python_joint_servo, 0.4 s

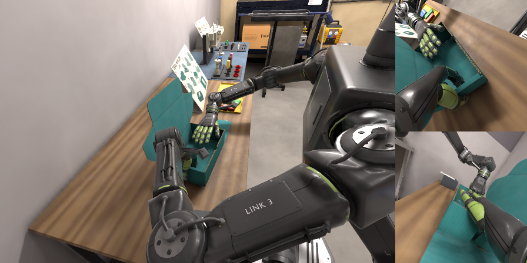R joints 49 43 -71 81 -44 59 97, 416 -82 19, -19 50 -85, 1 86 50, 32, tips 60 102 75, 26 143 97, 4 154 102, -18 145 97, -40 123 85. L joints 69 40 -83 99 86 -67 -36, 435 119 31, 1 25 -97, 1 97 25, 19, tips 15 -31 124, 23 -65 124, 6 -64 125, -10 -43 63, -21 -40 55. Torso joints 387. Base. Camera 204 490 592, 34 -70 -63, -92 -40 -5
right.servo_j([0.863, 0.752, -1.245, 1.419, -0.775, 1.038, 1.685])
right.gripper.move(0.032)
right.move_thumb(0.060, 0.102, 0.075)
right.move_index(0.026, 0.143, 0.097)
right.move_middle(0.004, 0.154, 0.102)
right.move_ring(-0.018, 0.145, 0.097)
right.move_little(-0.040, 0.123, 0.085)
left.servo_j([1.199, 0.704, -1.449, 1.723, 1.498, -1.162, -0.624])
left.gripper.move(0.019)
left.move_thumb(0.015, -0.031, 0.124)
left.move_index(0.023, -0.065, 0.124)
left.move_middle(0.006, -0.064, 0.125)
left.move_ring(-0.010, -0.043, 0.063)
left.move_little(-0.021, -0.040, 0.055)
torso.move(0.387)
base.move(0.000, 0.000, 0.000)

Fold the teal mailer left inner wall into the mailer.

right.servo_j([0.855, 0.747, -1.243, 1.408, -0.767, 1.044, 1.676])
right.gripper.move(0.029)
right.move_thumb(0.055, 0.104, 0.074)
right.move_middle(0.004, 0.153, 0.102)
right.move_ring(-0.017, 0.144, 0.098)
left.servo_j([1.197, 0.708, -1.445, 1.725, 1.500, -1.159, -0.624])
left.gripper.move(0.000)
left.move_thumb(0.017, -0.052, 0.117)
left.move_index(0.022, -0.056, 0.122)
left.move_middle(0.006, -0.054, 0.121)
left.move_ring(-0.010, -0.042, 0.061)
